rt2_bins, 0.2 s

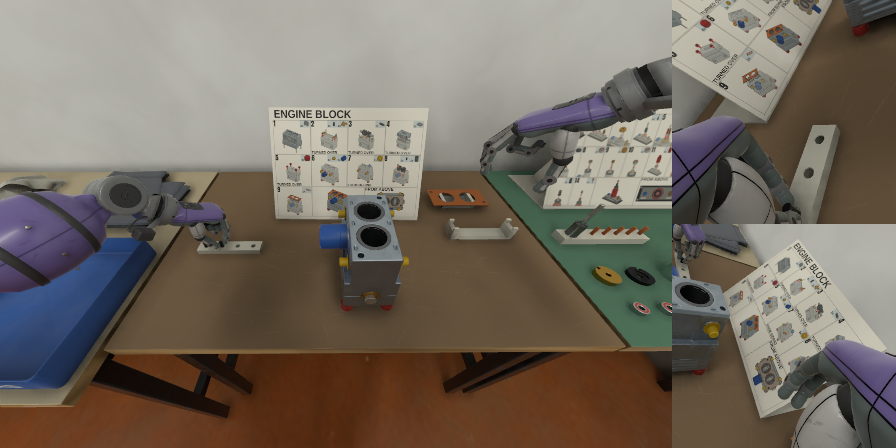R 529 -317 1043, 0 0 -100, 71 71 0, 71, tips 15 4 124, 24 89 125, 6 89 125, -10 40 66. L 554 295 830, 0 0 -100, -70 71 0, 0, tips 15 -36 124, 16 -57 125, 6 -43 72, -10 -40 64. Base. Head 0 45. Camera 182 0 1265, 71 0 -71, 0 -100 0

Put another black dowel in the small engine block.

0 128 128 128 128 128 128 67 128 128 128 128 128 128 128 128 128 128 128 128 128 128 130 128 128 128 255 128 127 127 128 129 127 128 128 127 128 128 127 128 128 128 128 128
